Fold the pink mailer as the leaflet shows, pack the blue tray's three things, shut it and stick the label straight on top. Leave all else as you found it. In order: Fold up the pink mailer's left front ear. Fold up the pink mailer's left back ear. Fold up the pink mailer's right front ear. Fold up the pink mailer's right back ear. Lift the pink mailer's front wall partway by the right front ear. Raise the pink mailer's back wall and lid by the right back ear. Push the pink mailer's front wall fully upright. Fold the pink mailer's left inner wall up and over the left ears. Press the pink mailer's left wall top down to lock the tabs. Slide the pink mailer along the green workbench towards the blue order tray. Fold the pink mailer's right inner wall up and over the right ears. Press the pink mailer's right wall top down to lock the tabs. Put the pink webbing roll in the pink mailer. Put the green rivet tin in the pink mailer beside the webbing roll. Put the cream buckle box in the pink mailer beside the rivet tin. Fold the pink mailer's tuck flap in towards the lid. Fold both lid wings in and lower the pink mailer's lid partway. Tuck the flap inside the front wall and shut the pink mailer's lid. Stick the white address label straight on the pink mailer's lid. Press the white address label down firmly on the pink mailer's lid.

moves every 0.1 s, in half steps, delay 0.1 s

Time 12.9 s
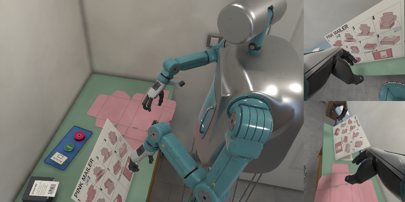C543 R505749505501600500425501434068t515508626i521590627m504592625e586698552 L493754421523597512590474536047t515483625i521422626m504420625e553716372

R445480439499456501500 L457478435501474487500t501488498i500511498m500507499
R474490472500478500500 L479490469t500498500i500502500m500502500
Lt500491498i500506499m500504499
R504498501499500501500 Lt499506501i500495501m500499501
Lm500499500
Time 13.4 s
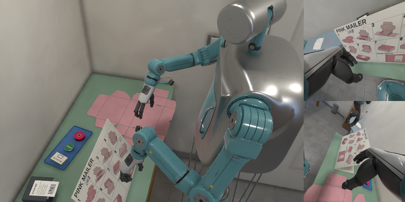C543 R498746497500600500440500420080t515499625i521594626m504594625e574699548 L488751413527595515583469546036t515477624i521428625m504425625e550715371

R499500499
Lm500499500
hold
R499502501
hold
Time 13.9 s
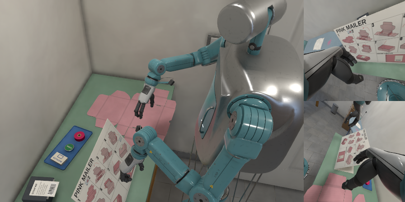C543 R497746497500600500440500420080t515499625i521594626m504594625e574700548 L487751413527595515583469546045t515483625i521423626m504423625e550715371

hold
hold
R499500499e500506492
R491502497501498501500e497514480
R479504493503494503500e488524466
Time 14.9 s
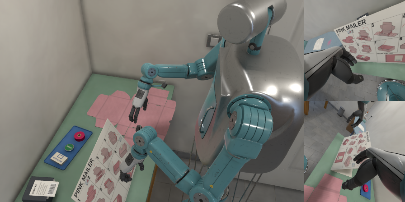C543 R489749493497600503451501413080t515499625i521594626m504594625e569708532 L487751413527595515584469546045t515483625i521423626m504423625e550715371

R496516466497484494500e481516435
R499510475497488497500e487510455
R501504487e495506476
hold
R500500500
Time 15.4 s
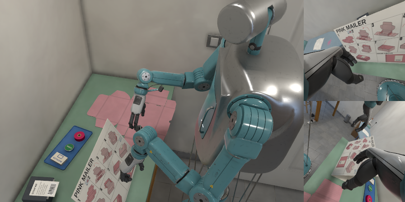C543 R489752486500600500460500408080t515499625i521594626m504594625e565713517 L488751413527595515584469546045t515483625i521423626m504423625e550715371

hold
hold
B501496499
B502487496
B503475492
B505463488
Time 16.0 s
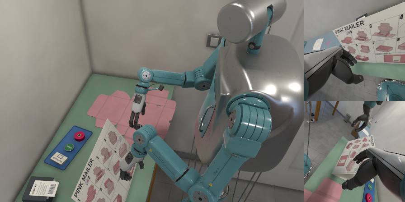C543 R489752490500600501459501409080t515499625i521594626m504594625e565713520 L487751416527595515584469545045t515483625i521423626m504423625e549715373

B506452484
B507445482
B507440481
B508439481
B508440481
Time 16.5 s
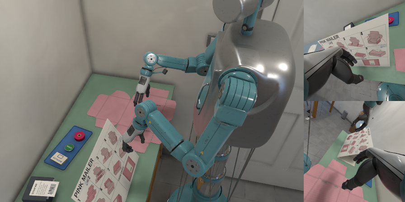C543 R495752530500600500453500412080t515499625i521594626m504594625e573713555 L488751457528595513587469539045t515483625i521423626m504423625e546715410

B507443481
B506449483
B505458486
B504468490
B503480494
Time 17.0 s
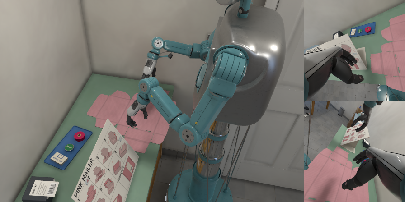C543 R502752562500600500448500415080t515499625i521594626m504594625e582713582 L490751490529595511589470534045t515483625i521423626m504423625e546715439

hold
hold
hold
hold
hold
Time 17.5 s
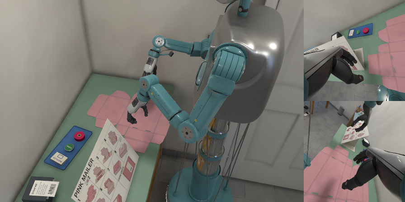C543 R502752563500600500447500415080t515499625i521594626m504594625e582713584 L490751491529595511589469533045t515483625i521423626m504423625e546715441

hold
hold
hold
hold
hold
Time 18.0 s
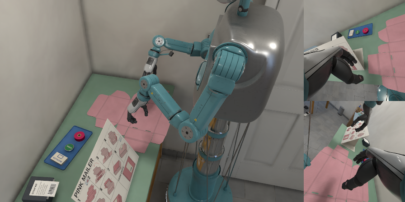C543 R502752564500600500447500415080t515499625i521594626m504594625e582713584 L490751491529595511589469533045t515483625i521423626m504423625e546715441

E502500
E518498
E548495
E580492
E603490
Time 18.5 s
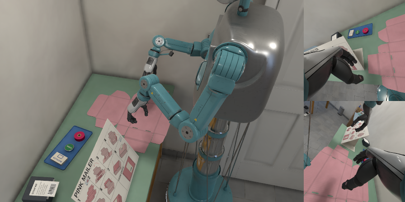C543 R502752564500600500447500415080t515499625i521594626m504594625e582713584 L490751491529595511589469533045t515483625i521423626m504423625e546715441

E609489
E595490
E565493
hold
hold
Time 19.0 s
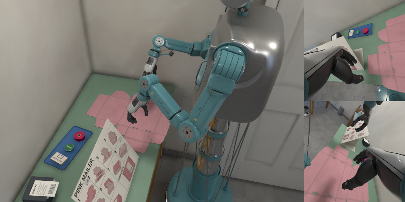C543 R502752564500600500447500415080t515499625i521594626m504594625e582713584 L490751491529595511589469533045t515483625i521423626m504423625e546715441

hold
hold
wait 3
L499500504
L495496518503504501500e488496502
L492492539507510502500e472490503
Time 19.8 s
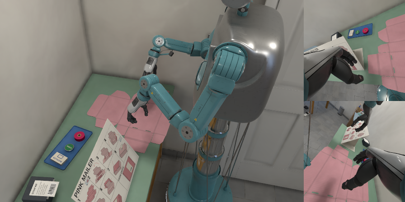C543 R502752564500600500447500415080t515499625i521594626m504594625e582713584 L490751492529595511589469533045t515483625i521423626m504423625e545715441

L490490560509516503500e456484506
L489488575509520503500e442478510
L489488582509522503500e430468512
L490490579509522501500e422458511
L491496568506518498500e419448510
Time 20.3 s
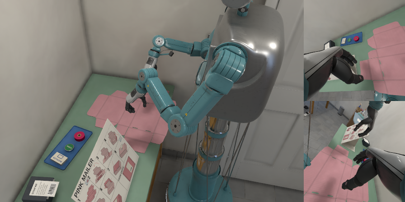C543 R502752564500600500447500415080t515499625i521594626m504594625e582713584 L488748508528595513594470517045t515483625i521423626m504423625e533710443

L487502551501514497500e418440508
L480506528499508496500e422434505
L471508507494502496500e427430501
L460508488493496498500e437428500
L454504475493490498500e446430497
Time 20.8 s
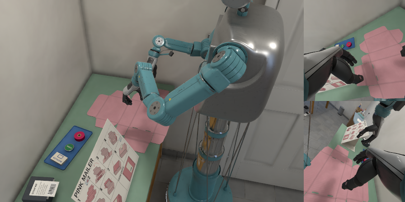C543 R502752564500600500447500415080t515499625i521594626m504594625e582713584 L482749519531595509594468508045t515483625i521423626m504423625e509690445

L451500466493486498500e456436495
L453498465494486500500e467448496
L461498471494488502500e478460497
L475498481496492501500e485474499
L489498491e493488498
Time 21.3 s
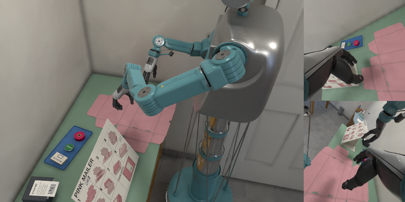C543 R502752564500600500447500415080t515499625i521594626m504594625e582713584 L471750511531595507593469520045t515483625i521423626m504423625e502679444

L497498497
hold
hold
hold
R500504500 L500504500
R500512500e502508512 L500512500e508528499
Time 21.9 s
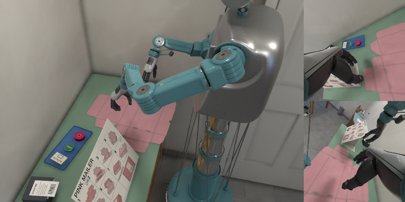C543 R502752564500600500447500415080t515499625i521594626m504594625e582713584 L470749510530595507593469521045t515483625i521423626m504423625e501677444

R500524500e502518520 L500524500e514552498
R500534500e501530521 L502536499e515566499
R500544500e502536518 L501544502e515568501
R500554500e501538516 L501554502e516572503
R500552500e501538515 L500552500e513566502
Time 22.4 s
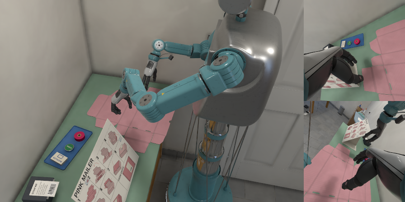C543 R502760564500600500447500415080t515499625i521594626m504594625e582718588 L470757510530595507593469521045t515483625i521423626m504423625e504690444

R500544500e499538511 L500546500e511560501
R500538500e499538509 L500538500e506554500
R500538500e499538509 L500540500e506554500
R500542500e499538511 L500542500e507554502
R500540500e499538511 L500542500e506552500
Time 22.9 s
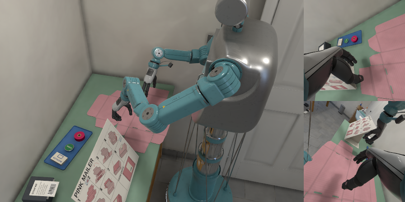C543 R502773564500600500447500415080t515499625i521594626m504594625e582731592 L470770510530595507593469521045t515483625i521423626m504423625e507709444

R500540500e499538509 L500540500e504552501
R500542500e499540509 L500542500e507554502
R500542500e499540509 L502542499e507556502
R500540500e499540509 L500540500e507554502
R500540500e499538511 L501538502e505554503
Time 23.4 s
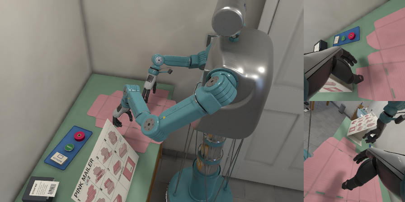C543 R502783564500600500447500415080t515499625i521594626m504594625e582739594 L470781510530595507593469521045t515483625i521423626m504423625e508721445

R500540500e497538511 L500540500e505554503
R500540500e497538511 L500542500e508556504
R500540500e497538511 L500542500e510558505
R500538500e498536513 L500538500e510558505
R501530502e497534516 L500528500e508556504
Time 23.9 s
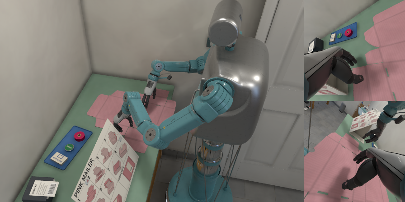C543 R502795564500600500447500415080t515499625i521594626m504594625e582751597 L470793510530595507593469521045t515483625i521423626m504423625e511739446

R501518502e497524518 L500518500e510546505
Re498508513 Le511526507
hold
hold
hold
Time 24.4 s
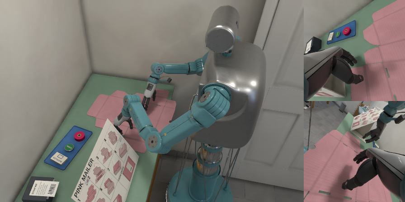C543 R502798564500600500447500415080t515499625i521594626m504594625e582754600 L470795510530595507593469521045t515483625i521423626m504423625e512745447

hold
R498514501 L497506499
R497526503 L493512498
R495532504 L491516497
R496532506 L491516497500498500500
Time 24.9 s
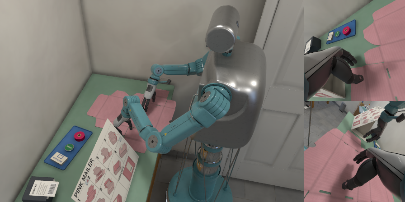C543 R501803564500600500447500415080t515499625i521594626m504594625e581755599 L468798509530595507593469521045t515483625i521423626m504423625e513745447

R495532504 L493514498
R497532503 L493514498
R499528503 L491516497
R501524502 L491516497
R500524500 L492514496
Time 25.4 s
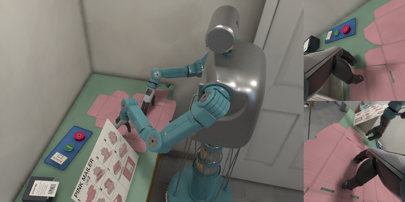C543 R501810565500600500448500415080t515499625i521594626m504594625e581755597 L466801509530595507592469522045t515483625i521423626m504423625e513745447

R500522500 L493514498
R503522501501502497500
Rt500501500 L496504501
Rt500502500m499503501
Rm499504501
Rt500503500
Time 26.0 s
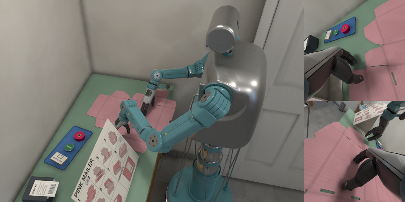C543 R500811565499600499447499415081t515498624i521594626m505592624e580755597 L465803508530595507593469522045t515483625i521423626m504423625e513745448

Rm498505501
L496502499
Rt500504501m498505502
Rm498506502 L496502501
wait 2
Rt500504501m498507502
R503518503 L500514500
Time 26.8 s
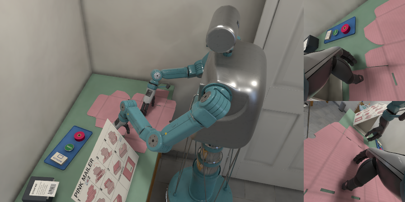C543 R500811565499600499447499415080t515498624i521595626m505592625e581755597 L465803508530595507593469522045t515483625i521423626m504423625e513745448

R503514503t501505500m498508502 L504536499
R503512501 L511540496
Rt500503500i500498500m499501500 L519524494
R500512500503498497500t500506501i500494501m500498500 L519508494
R500512500503496497500 L518506490500496500500
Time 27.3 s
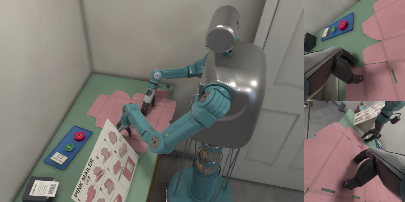C543 R501811565499600499448499415076t516501625i521592626m504593625e581755597 L468809508530595508593469522045t515483625i521423626m504423625e516748447

R501512502501492497500t500504500i500498500m500499500 L522506489499492498500
R503512501501488497500t499502500i500501500 L530506484499486498500
R503512501501484497500t499501500m500501500 L538506481499484498500
R503512501501484497500t499500500i500502500 L540506481499484498500
R503512501502486499500t499499500 L535506484499486496500m499503500
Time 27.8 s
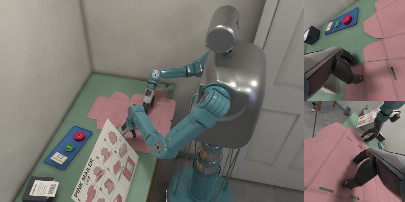C543 R500811565500600499457499410075t516502625i521592626m504592625e577754597 L475809504528595511590470532046t515483625i521423626m505421625e520751442

R503512503502488499500 L529506491499488496500
R501512504 L525490494499490496500i500499499e505502490
L528464497499492496500m500503499e499498490
Rt499500500m499501501 L544458500501488497500e510504491
L573478499501480497500e530518490
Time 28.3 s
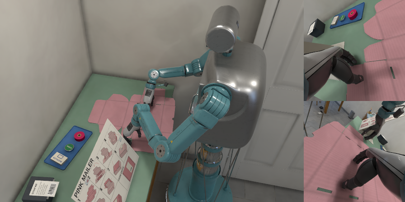C543 R500811565499600499462499407077t516500625i521593626m505593625e576754598 L482804503528595514587469539045t515483625i521423625m504424625e522752440

R503514501 L592496497501476496500i500500501m500499501
R503516501i500501500 L599502499503474495500m500499501
R503520501 L599502499503474495500
R503524503 L599502499501474496500i500501500
R503526503 L597504500501474496500e557522500
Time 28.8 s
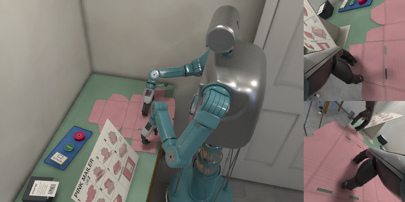C543 R500811565499600499462499407078t516500624i521592626m505592625e576754597 L510803503526594523573465559045t515483625i521423626m504423626e537760438

L597504502503474495500e543514496
L574502501503480495500e505500490
L534502500e487496494
Le489496499
Rt499501500
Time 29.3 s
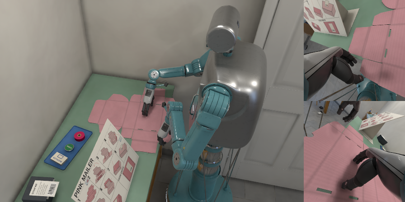C543 R500811565499600499462499407078t516499624i521592626m505592625e576754597 L526803503525593528563463568045t515483625i521423626m504424626e541761436

hold
Le483494499
Le454482496
Le435472494
Le430466498
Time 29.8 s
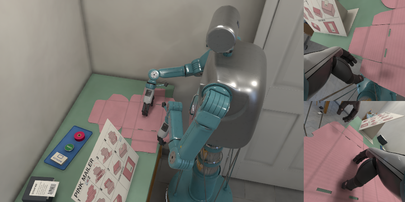C543 R500811565499600499462499407078t516499624i521592626m505592625e576754597 L525803503525593528563463568045t515483625i521423626m504424626e533757435

R503526503 L498500501e431462502
Le433458507
Le434456511
Le437454514
Le439450520
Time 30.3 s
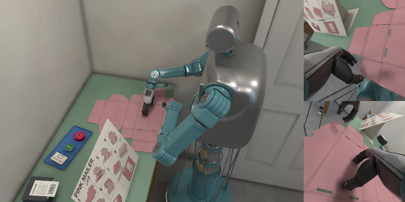C543 R500811565499600499462499407078t516499624i521592626m505592625e576754597 L526803503525593528563463568045t515483625i521423626m504424626e519749436

Le442448523
Le462462519
hold
hold
hold
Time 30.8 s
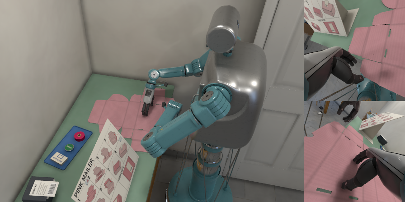C543 R500811565499600499462499407078t516499624i521592626m505592625e576754597 L526803503525593528563463568045t515483625i521423626m504424626e507739440

L502524506
L506544511
L506536513
L503514516500502500500
L499504517
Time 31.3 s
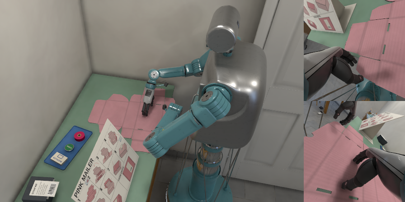C543 R500811565499600499462499407078t516499624i521592626m505592625e576754597 L527810505525593528563463568045t515483625i521423626m504424626e509741442

L499500515
L497494511
L497486511i501503500e492492509
L497482511i501504500
L499482509i501505500
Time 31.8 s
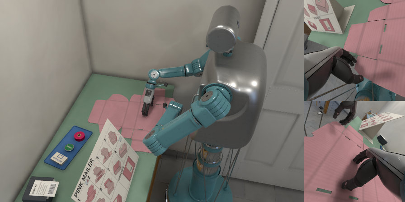C543 R500811565499600499462499407078t516499624i521592626m505591625e576754597 L527808507525593527564463568047t515483625i520420626m504424626e509741445

L500478513
L499474515i501507499
L498470520502504499500i501508499
L499468523i502509499
L501466529i502509499
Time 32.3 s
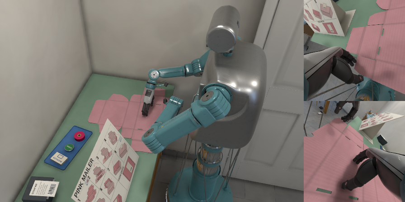C543 R500811565499600499462499407078t516499624i521592626m505591625e576754597 L527800509525593526564463567047t515483625i520420625m504424626e507740447

L502468533i502510499
L504472539502504499500
L506476544e495492542
L508484550501504497500
L509490552i500503500
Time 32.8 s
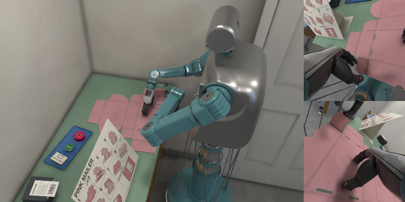C543 R500811565499600499462499407078t516499624i521592626m505591625e576754597 L528793518525593526566463566043t515483625i522428625m504424626e506738455

L507498554i500500501
L506508557500504500500i500499501
L505518555i499498501
L504524549i499497500
L503530541502502499500i499497500
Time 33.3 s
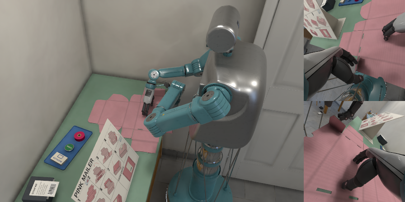C543 R500811565499600499462499407078t516499624i521592626m505592625e576754597 L531795533527593525567463565043t515483625i521427626m504424626e511739470

L502534533i500497500e513502525
L502536525502502499500i500497500
L499534517
L499528511
L498524507500502500500e516514503
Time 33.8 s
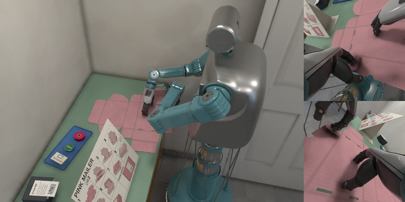C543 R500811565499600499462499407078t516499624i521592626m505592625e576754597 L532804539527593526568463563045t515483625i521424625m504424626e514741475

L498520507i500499500e516516499
L497510503e511514496
L489474497e491496492
L473442488e468474487
L444448478e455466473
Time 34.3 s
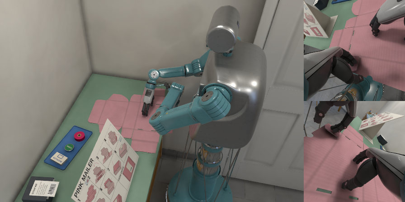C543 R500811565499600499462499407078t516499624i521592626m505592625e576754597 L530802539527593525568463563045t515483625i521423625m504424626e515742475

L419478470e457472459
L408496463499496498500e462478449
L408500457500492500500
L412506451500490500500
L416510448500488500500
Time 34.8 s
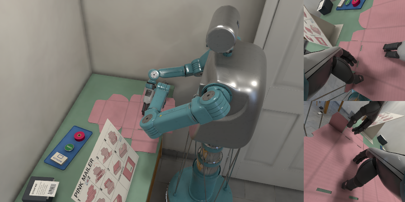C543 R500811565499600499462499407078t516499624i521592626m505592625e576754597 L510797529526593527566463565045t515483625i521423625m504424626e505735463

L417512445500486500500
L417510445500484500500
L417510445500484500500
L416514448498486501500
L411520466500490500500
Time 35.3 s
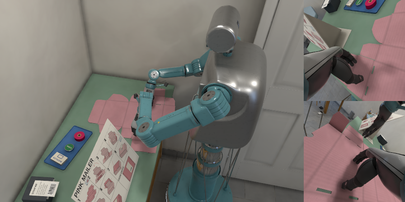C543 R500811565499600499462499407078t516499624i521592626m505592625e576754597 L485800512522593530556463574045t515483625i521423625m504424626e501732447

L415526486500494500500
L444518497
hold
hold
hold
